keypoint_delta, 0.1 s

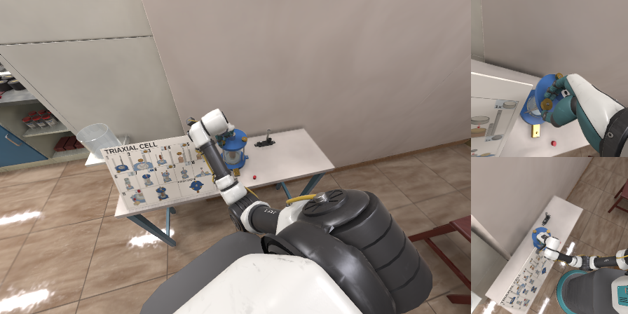R -61 520 527, -1 100 1, 18 -1 98, 27, tips 13 24 124, 23 66 125, 7 67 126, -10 42 57, -22 41 51. Base. Head -35 50. Camera 714, 0 77 64, 100 0 0

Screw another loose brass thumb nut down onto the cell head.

R500503502522499492483500501t501499500i500504500m500502500r500500502l501498502 B500500500
